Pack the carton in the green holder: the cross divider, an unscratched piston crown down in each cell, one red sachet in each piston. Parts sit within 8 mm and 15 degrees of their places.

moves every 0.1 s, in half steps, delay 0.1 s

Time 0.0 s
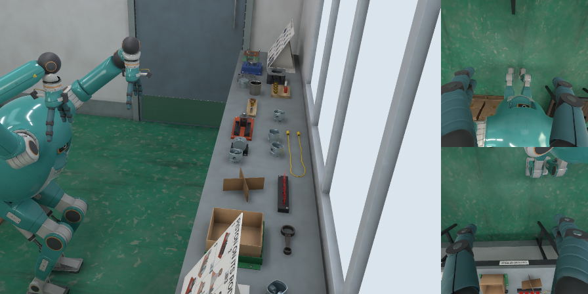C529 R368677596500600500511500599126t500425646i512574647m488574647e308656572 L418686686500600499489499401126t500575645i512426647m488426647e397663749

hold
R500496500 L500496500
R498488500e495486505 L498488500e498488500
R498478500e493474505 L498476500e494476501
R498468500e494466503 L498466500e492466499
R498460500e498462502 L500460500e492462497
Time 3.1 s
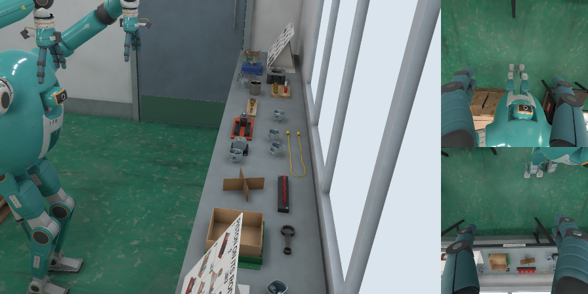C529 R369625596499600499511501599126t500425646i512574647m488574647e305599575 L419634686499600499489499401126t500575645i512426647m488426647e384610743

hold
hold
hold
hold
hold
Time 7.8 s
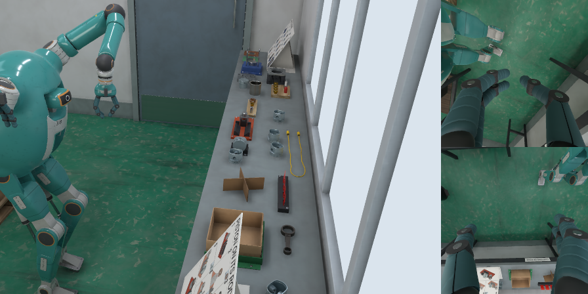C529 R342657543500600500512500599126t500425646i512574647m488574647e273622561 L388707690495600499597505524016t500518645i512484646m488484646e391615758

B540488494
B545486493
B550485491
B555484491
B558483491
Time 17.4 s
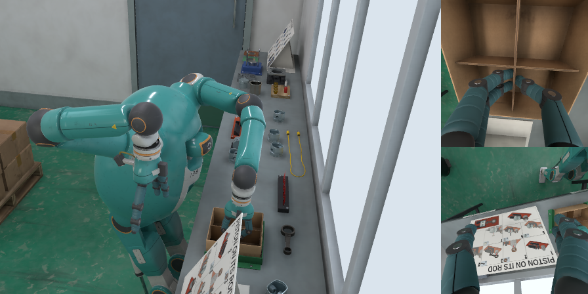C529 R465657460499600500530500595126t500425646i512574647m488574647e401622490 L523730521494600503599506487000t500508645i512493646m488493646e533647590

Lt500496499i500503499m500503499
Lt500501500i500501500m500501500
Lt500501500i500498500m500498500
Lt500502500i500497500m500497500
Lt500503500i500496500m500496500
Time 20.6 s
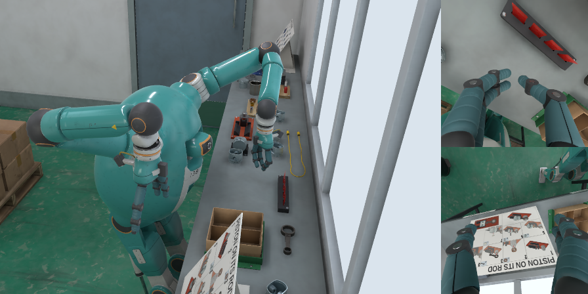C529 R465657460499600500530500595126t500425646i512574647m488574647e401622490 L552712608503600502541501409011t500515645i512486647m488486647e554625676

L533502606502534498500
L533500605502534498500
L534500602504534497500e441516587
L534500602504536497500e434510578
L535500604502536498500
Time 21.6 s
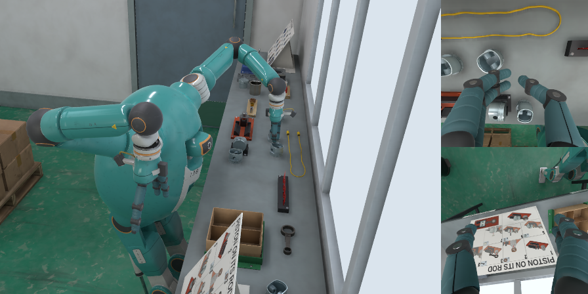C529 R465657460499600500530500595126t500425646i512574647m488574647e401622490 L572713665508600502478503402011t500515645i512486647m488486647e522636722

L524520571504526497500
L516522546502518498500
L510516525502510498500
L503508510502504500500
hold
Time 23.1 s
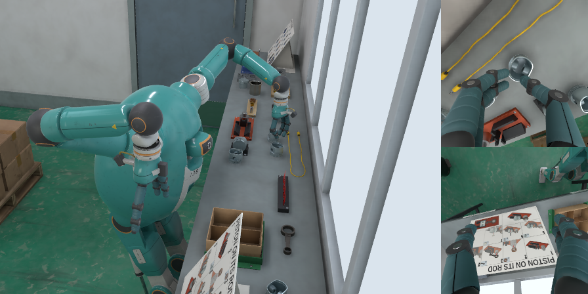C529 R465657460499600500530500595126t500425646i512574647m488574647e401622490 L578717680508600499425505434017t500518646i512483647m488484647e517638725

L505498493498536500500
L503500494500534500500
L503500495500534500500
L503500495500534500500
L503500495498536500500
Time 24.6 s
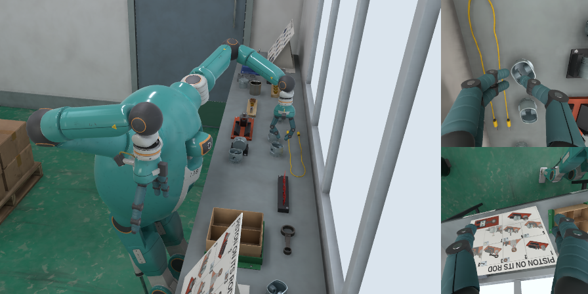C529 R465657460499600500530500595126t500425646i512574647m488574647e401622490 L581716675504599490404506527017t500518646i512483647m488483647e520638723

hold
hold
L500500500500500500500
L500500500
L500500500500498500500
L500500500500484502500
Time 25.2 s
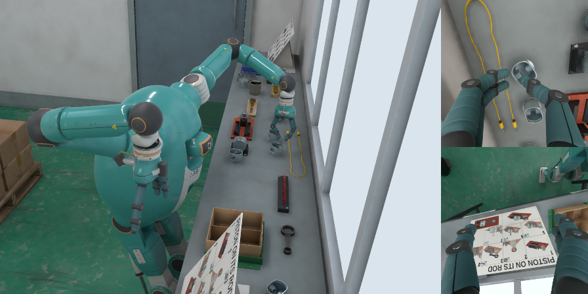C529 R465657460499600500530500595126t500425646i512574647m488574647e401622490 L582716675503599490406506532017t500518646i512483647m488483647e521637723

L500500500501470504500
L500500500503464504500
L500500500503462504500
L500500500503462504500
L500500500501464504500
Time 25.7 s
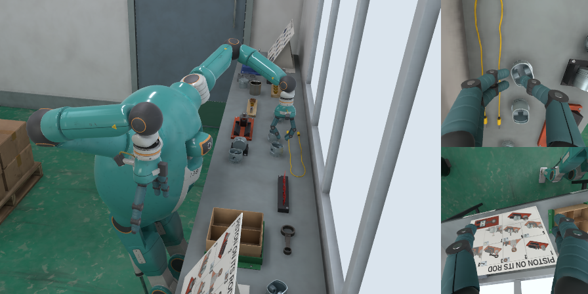C529 R465657460499600500530500595126t500425646i512574647m488574647e401622490 L581717675502600492400503504017t500518646i512483647m488483647e522637722

L500500498501464504500
L500500498503462504500
L500500500502462502500
L500500500502464502500
L500500500503464504500
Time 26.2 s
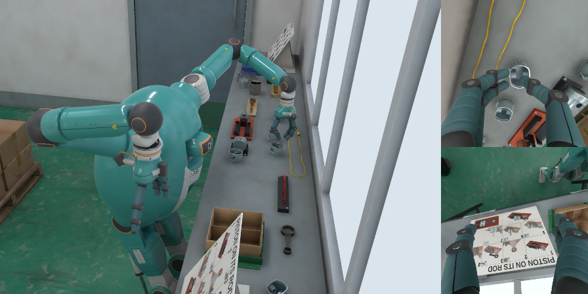C529 R465657460499600500530500595126t500425646i512574647m488574647e401622490 L582716675502600494405500469017t500518646i512483647m488483647e523637722

L502500500503464504500
L502500500502464502500
L500500500502462502500
L500500500502462502500
L500500500502464502500
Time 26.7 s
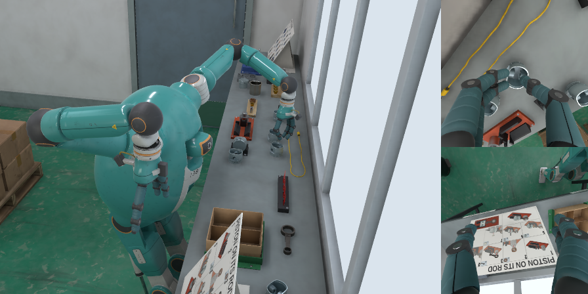C529 R465657460499600500530500595126t500425646i512574647m488574647e401622490 L582717675501600497422499438017t500518646i512483647m488483647e524637721

L500500500502464502500e501492496
L500500500502464502500
L502500498502464500500
L500502500502462502500
L500500500502462502500
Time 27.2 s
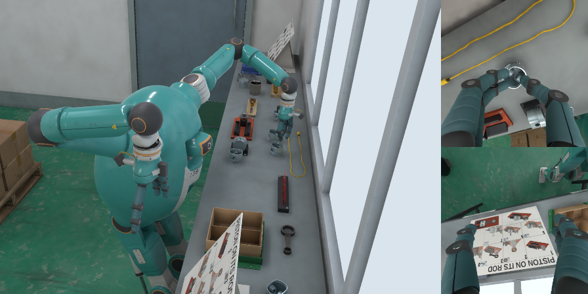C529 R465657460499600500530500595126t500425646i512574647m488574647e401622490 L582717675501600499447499415017t500518646i512483647m488483647e525636720

L500500500502464500500
L500500500502464500500
L500500500502462502500
L500500500504462501500
L500500500504464499500
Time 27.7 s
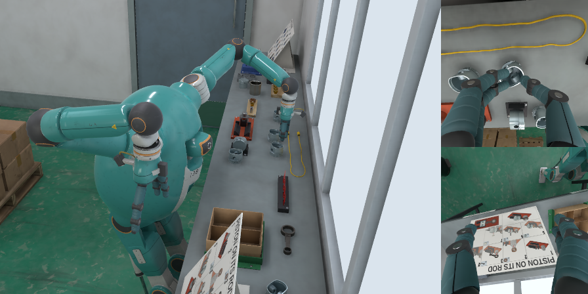C529 R465657460499600500530500595126t500425646i512574647m488574647e401622490 L582717675500600501481501402017t500518646i512483647m488483647e526636720

L500500498502464500500
L500500498502464500500
L500500500504464499500
L500500500504464499500
L500500500502462500500
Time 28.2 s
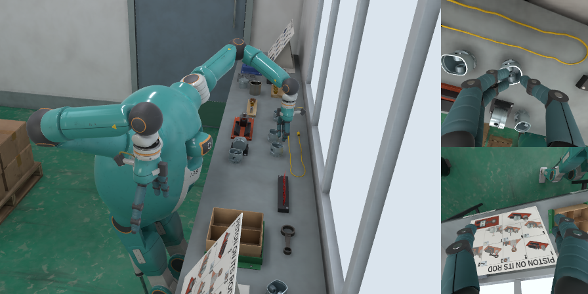C529 R465657460499600500530500595126t500425646i512574647m488574647e401622490 L582717675499600504515504401017t500518646i512483647m488483647e527636719

L500500500502462500500
L500500500504464499500e505492493
L500500500504464497500
L502498500504462497500
L500500500504462499500
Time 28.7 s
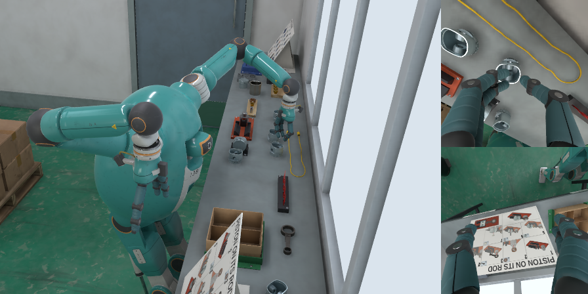C529 R465657460499600500530500595126t500425646i512574647m488574647e400622490 L582717675499600506548506413017t500518646i512483647m488483647e528635718

L500500500504464497500
L500500500502464498500
L500500500502464498500
L502500498504464497500
L502500498504464497500
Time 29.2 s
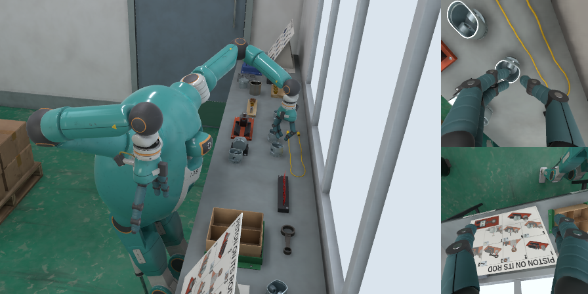C529 R465657460499600500530500595126t500425646i512574647m488574647e401622490 L582717675498600508576507435017t500518646i512483647m488483647e529635717

L500500500504462497500
L500500502504462497500
L500500500504466497500
L500500500502480498500
hold
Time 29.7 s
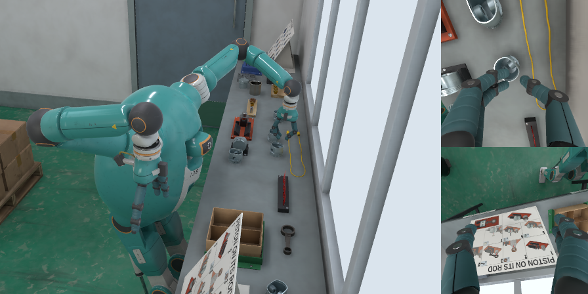C529 R465657460499600500530500595126t500425646i512574647m488574647e401622490 L582716675497599510593506463017t500518646i512483647m488483647e530635716

hold
L502522498500498500500e512498488
L505544495500496502500
L507548495
L504542497500498500500
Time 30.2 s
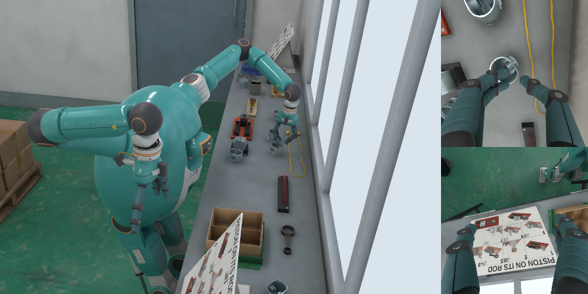C529 R465657460499600500530500595126t500425646i512574647m488574647e401622490 L583723674497599510594507466017t500518646i512483647m488483647e532635715

L500532500
L500524500
L500514500
hold
hold
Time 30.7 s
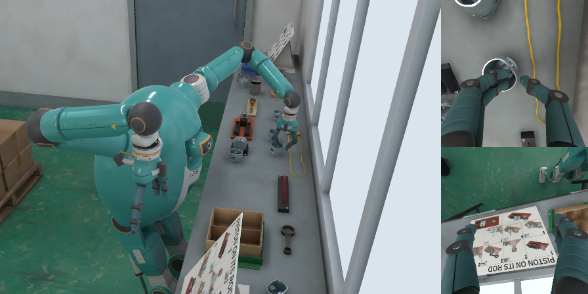C529 R464657460499600500530500595126t500425646i512574647m488574647e401622490 L583729674497599511594507466017t500518646i512484646m488483647e535637713

hold
Lt500495500i500503501m500505500
hold
Lt500495500m500505500
Lt500495500i500503501m500506500
Lt500499500i500503501m500501500
Li500503501
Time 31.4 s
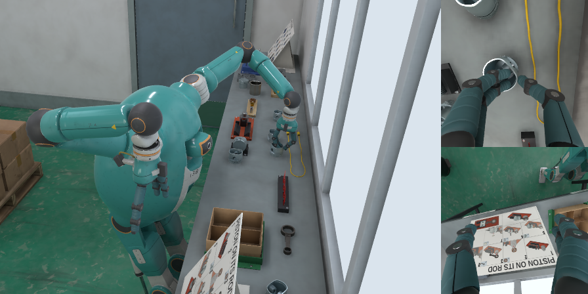C529 R464657460499600500530500595126t500425646i512574647m488574647e401622490 L583729674496599511594507466009t500513646i512486646m488487648e535637713

Li500504501
Li500504501m500501499
Lt500490496i500504499m500510497
Lt500480490i500510495m500517493
Lt500473485i500516492m500522490
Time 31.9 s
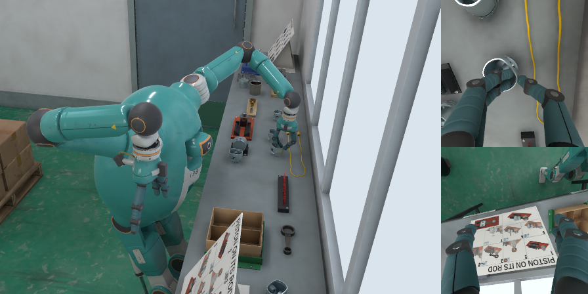C529 R464657460499600500530500595126t500425646i512574647m488574647e401622490 L583729674497599511594507466007t500513646i512490646m488487647e535637713

Li500516492
Lt500476486
Li500517492
L500502502500500500500
hold
L500490500
L500470500
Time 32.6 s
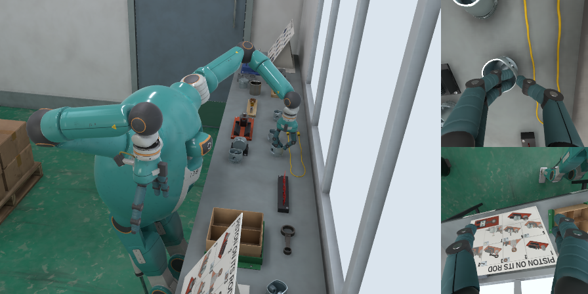C529 R465657460499600500530500595126t500425646i512574647m488574647e401622490 L583729674497599511594507466003t500510645i512490645m488489647e535637713

L500440498500502500500
L497414496500506500500
L489408479500508500500
L477420451500508500500
L468446426500508500500e511472478
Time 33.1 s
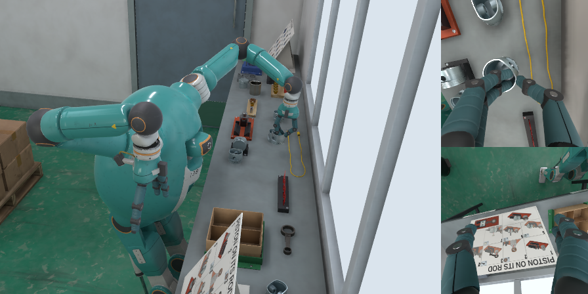C529 R464657460499600500530500595126t500425646i512574647m488574647e401622490 L581710671498599511592506462003t500510644i512490646m488489647e530634715

L461472408500510502500
L456490401500510502500i500519491
L456498401500510500500
L456500401498510500500
L456500401498508500500
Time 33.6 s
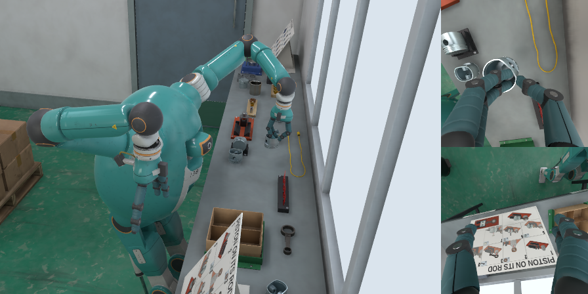C529 R465657460499600500530500595126t500425646i512574647m488574647e401622490 L570704646499599511588506454003t500510644i512490646m488489647e538628706

L456500401500508502500e546476425
L456500401500510502500e541472418
L456500401498510500500t500477488m500519491
L456500401498510500500
L456498401500510500500
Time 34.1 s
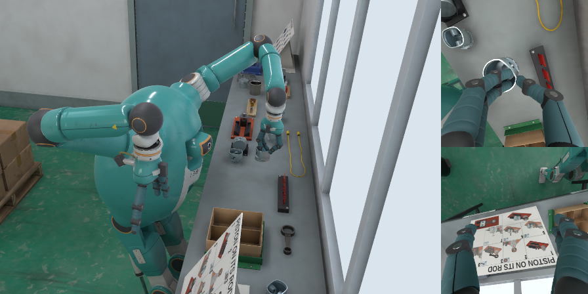C529 R465657460499600500530500595126t500425646i512574647m488574647e401622490 L557705618500599511584506446003t500510645i512490646m488489647e549622685

L456500401500510500500e522486398
L456500401498510500500e514488395
L456498401498508500500e508492396
L456502401500508500500e506502394
L456496401500510500500i500520490e496500396
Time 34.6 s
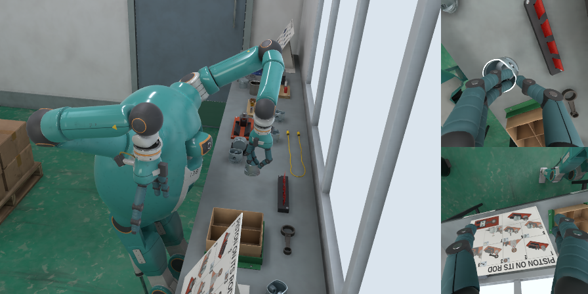C529 R465658460499600500530500595126t500425646i512574647m488574647e401622490 L544705591500599511579506439003t500510645i512489646m488489647e554619657

L456498401498510500500e488502399
L456500401498510500500e482506400
L456500401500510500500e476510400
L456500401500510500500e470514403
L456500401498510500500e465516408
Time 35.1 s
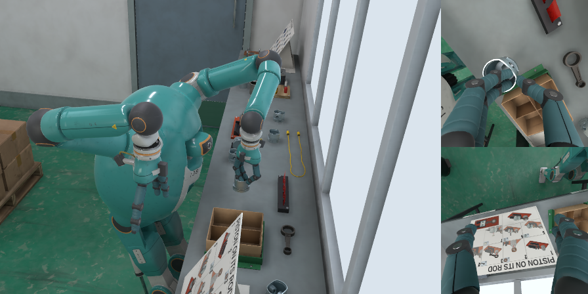C529 R465657460499600500530500595126t500425646i512574647m488574647e401622490 L532705564501599511573507432003t500510645i512490646m488489647e551620628

L456500401498510500500
L459504405500508500500
L462508412500508500500
L468512430498508500500
L480514454
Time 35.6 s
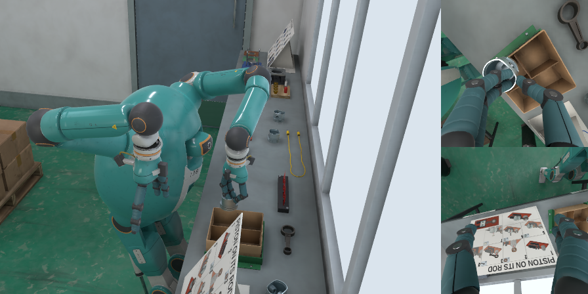C529 R465657460499600500530500595126t500425646i512574647m488574647e401622490 L520706539502599511567507426003t500510645i512490646m488489647e539627604

L490510475
L497504490
L498500498500502500500
L500500500
hold
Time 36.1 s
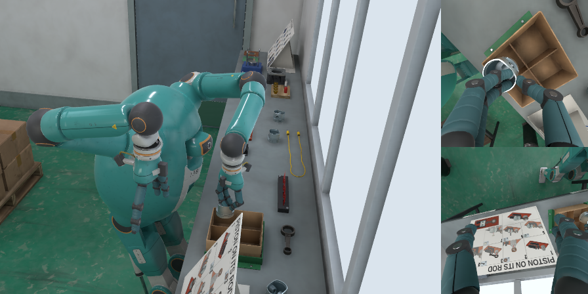C529 R465657460499600500530500595126t500425646i512574647m488574647e401622490 L518708534502599511565507425003t500510645i512490646m488489647e535630598

L500512502
L498534502500504498500
L498552502498506498500t500478488i500521489
L498562500498506500500
L500562500500504500500
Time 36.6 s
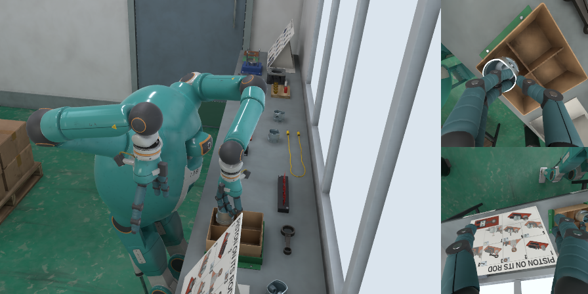C529 R465657460499600500530500595126t500425646i512574647m488574647e401622490 L518716534503599510563505423003t500510645i512490646m488489647e536633597

L500548500
L500534500
L500526500
L500516500
L500506500
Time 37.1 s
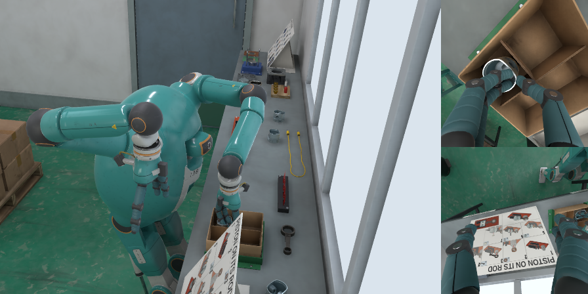C529 R465657460499600500530500595126t500425646i512574647m488574647e401622490 L518727534504599510562506422003t500510645i512490646m488489647e536640595

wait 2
Lt500488495i500511495m500510496
Lt500499500i500501500m500501500
Lt500501500i500499500m500499500
L500502500t500503500i500498500m500498500
Li500498499m500498499
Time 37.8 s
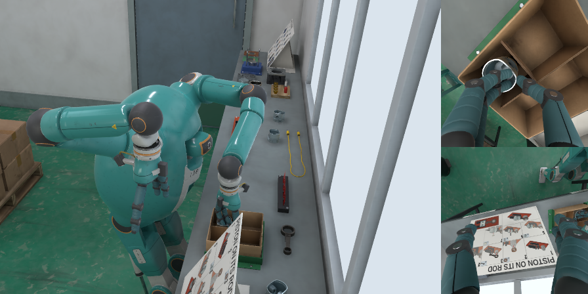C529 R465657460499600500530500595126t500425646i512574647m488574647e401622490 L518727534504599510562505422006t500511645i512488646m488487647e536640595

hold
Lt500502500i500499500
Lt500503500m500499500
L502494498
L500484500
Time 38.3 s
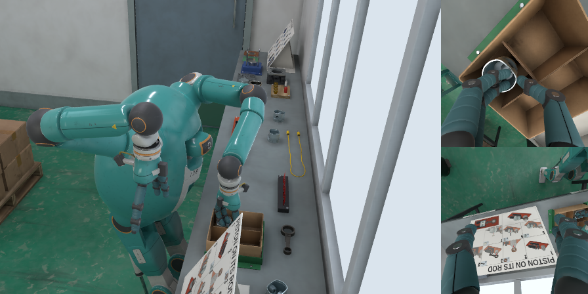C529 R465657460499600500530500595126t500425646i512574647m488574647e401622490 L518727535504599510562505422010t500512645i512486646m488485647e536640595

L503464504t500502500i500501500
L504442514t500501500
L513436537
L524448569500498500500t500501501i500499501
L533468592
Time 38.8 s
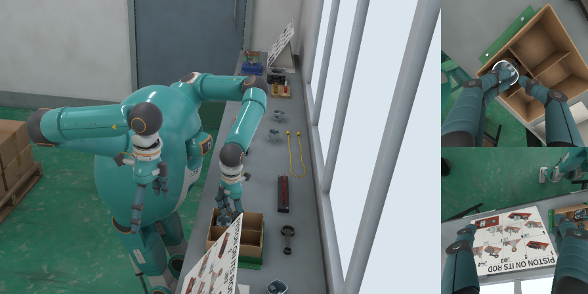C529 R464657460499600500530500595126t500425646i512574647m488574647e400622490 L519716538504599510562505422012t500515645i512486646m488485647e538633600

L536486602500498502500e544462587
L537496604502498502500
L537500604502496500500
L536502602
L536500602502498502500
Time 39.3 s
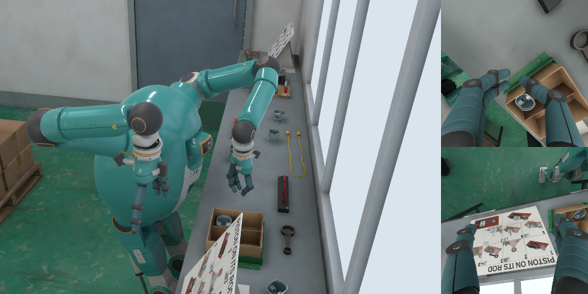C529 R465657460499600500530500595126t500425646i512574647m488574647e400622490 L529712565504599509564505423014t500516646i512485647m488485647e550623624

L537500604502498502500
L537500604
L536500602500498500500e505490606
L536500602500496500500
L536500602
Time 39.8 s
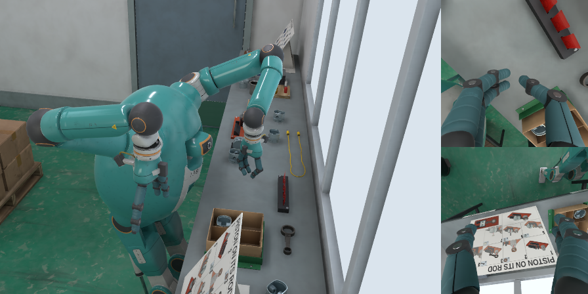C529 R465657460499600500530500595126t500425646i512574647m488574647e401622490 L539712593503600509565505425014t500516646i512485647m488485647e555620652

L536500602502498500500
L536500602502498500500
L537500604502498500500e465508610
L536500602502498500500
L536500600500496500500
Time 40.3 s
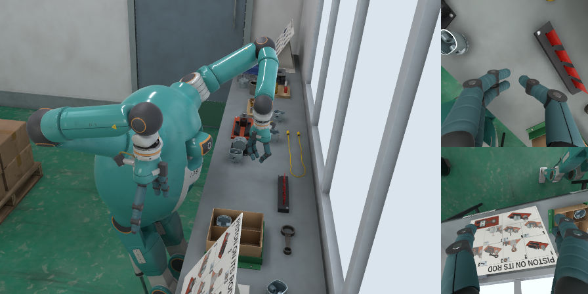C529 R465657460499600500530500595126t500425646i512574647m488574647e401622490 L550712621503599510567505426014t500516646i512485647m488485647e550622684

L536500602
L537500604502498502500
L536500602502498500500
L536500602
L536500602502498500500
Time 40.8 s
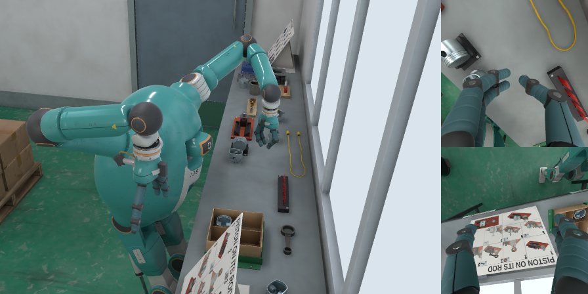C529 R465657460499600500530500595126t500425646i512574647m488574647e401622490 L560712649502600510569505428014t500516646i512485647m488485647e534630710

L536500602502496500500
L536502602
L538502602500498500500
L538500602500498500500
L536502602
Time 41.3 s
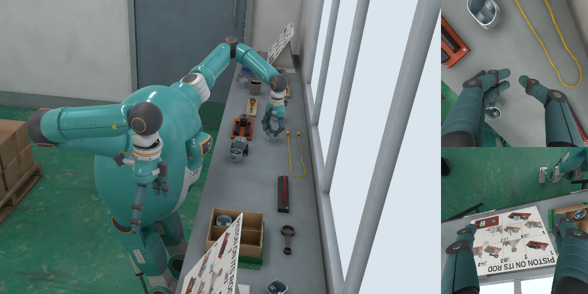C529 R465657460499600500530500595126t500425646i512574647m488574647e401622490 L571712678502599510571506430014t500516646i512485647m488485647e519636724

L535508596502498500500
L532514588
L526518571502498498500
L516522546
L509516523
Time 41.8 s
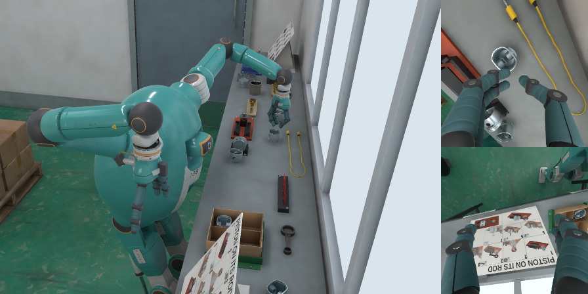C529 R465657460499600500530500595126t500425646i512574647m488574647e401622490 L580715702502599510572506431014t500516646i512485647m488485647e513638727

L505508507500500500500
L500502502
hold
hold
L503520495500496500500t500502500i500498500m500498500
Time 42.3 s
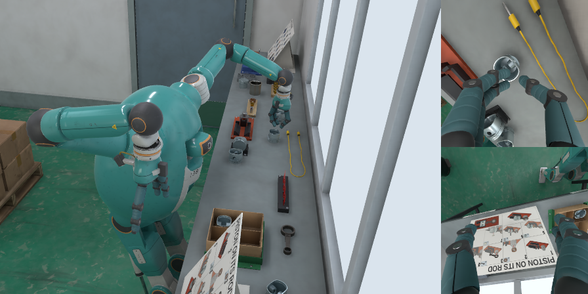C529 R465657460499600500530500595126t500425646i512574647m488574647e401622490 L581717706502599510572506431014t500516646i512485647m488485647e513639727

L505540493
L503546495502496500500t500501500m500499500
L502540498502496500500
L500532498
L500524500
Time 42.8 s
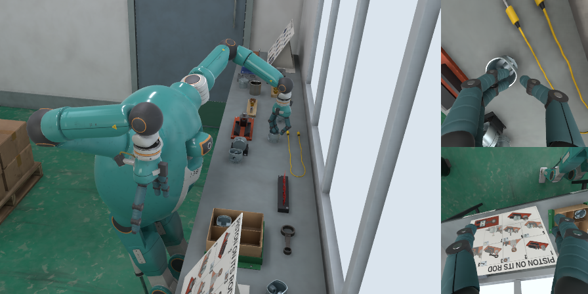C529 R465657460499600500530500595126t500425646i512574647m488574647e401622490 L582726704501599511575506434017t500518646i512483647m488483647e517639725

L500512500
hold
hold
Li500500501
Lt500495500i500503501m500504500
Li500504501m500505500
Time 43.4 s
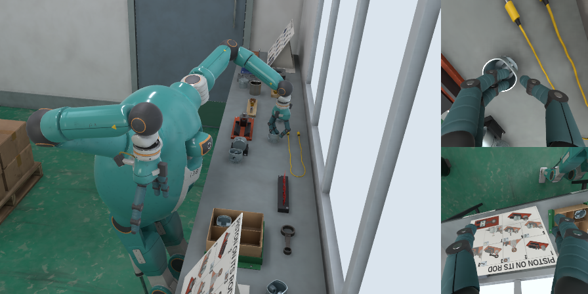C529 R464657460499600500530500595126t500425646i512574647m488574647e401622490 L582728704501599512575507434017t500517646i512483646m488484647e518639725

Lt500495500m500505500
Lt500495500i500505501m500499500
Lt500500499i500505500
Lt500500499i500505500
Lt500494498i500502499m500506498
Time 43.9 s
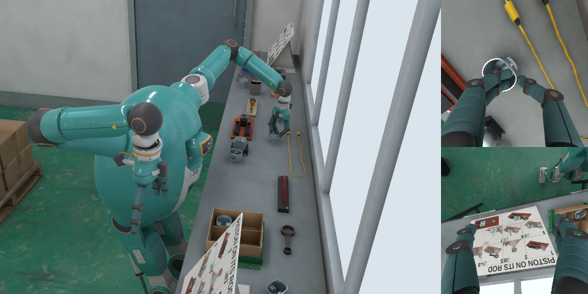C529 R465657460499600500530500595126t500425646i512574647m488574647e401622490 L582728704502599512575507434009t500513646i512489646m488484647e518639725

Lt500483493i500508496m500514495
Lt500475487i500515493m500520491
Lt500475486i500518492m500521491
hold
hold
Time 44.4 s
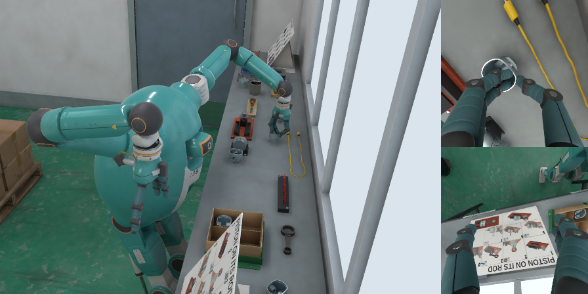C529 R465657460499600500530500595126t500425646i512574647m488574647e401622490 L582729704502599511575506434003t500509645i512490646m488488646e518639725

Lm500519491
hold
L498498500
L498480500
L500464500
L500472500i500520490
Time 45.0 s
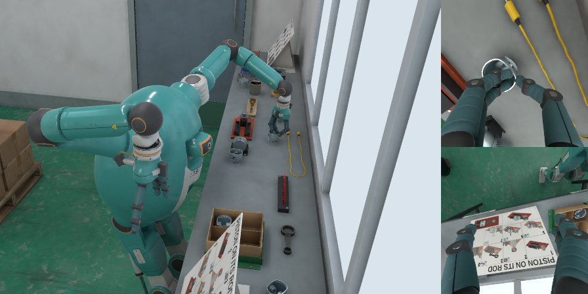C529 R465657460499600500530500595126t500425646i512574647m488574647e401622490 L582727704501599511575506434003t500509645i512489646m488488646e518639725

L500488500
hold
hold
L500466500498512502500
L499432496499526504500
